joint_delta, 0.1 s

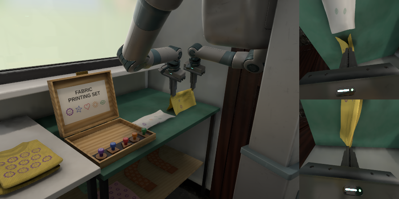R joints 33 29 -32 81 20 -89 96, 688 -390 117, 25 -25 -94, 94 30 17, 2. L joints 50 -3 -74 71 38 -71 -5, 620 -181 117, 25 -25 -93, 94 31 17, 2. Torso joints 857. Base. Camera -350 562 502, 81 -49 -33, -51 -86 3

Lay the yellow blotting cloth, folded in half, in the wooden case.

R495501511615498451551498 L522562495651464415551498 B500500500
